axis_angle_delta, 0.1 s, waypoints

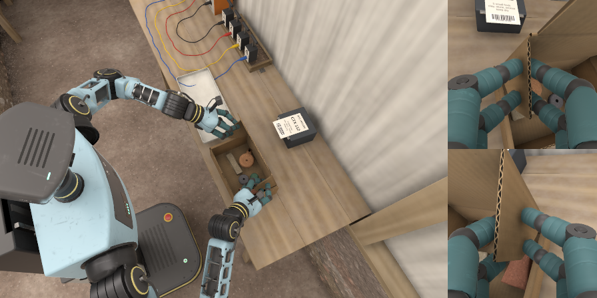R 508 -108 149, 78 37 -50, 29 -93 -24, 0, tips 18 -9 131, 19 6 130, -19 7 130, -19 -8 131. L 508 110 181, 71 -35 -62, -24 -94 25, 0, tips 19 8 131, 19 -6 130, -19 -7 130, -19 7 130. Base. Camera 283 -329 1101, 16 38 -91, 90 -43 -1

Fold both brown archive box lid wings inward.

right position: -2.2 0.2 -1.2; rotation: 0.20 -0.96 0.18 11.3; thumb: 0.0 1.0 -0.4; index: 0.0 -1.2 -0.6; middle: 0.0 -1.5 -0.7; ring: 0.0 1.5 -0.8
left position: -2.8 -0.1 -1.4; rotation: -0.27 -0.95 -0.13 11.2; gripper: 0.1; thumb: 0.0 -1.0 -0.5; index: 0.0 1.2 -0.6; middle: 0.0 1.3 -0.6; ring: 0.0 -1.4 -0.7
base: 0.0 -0.1 0.0
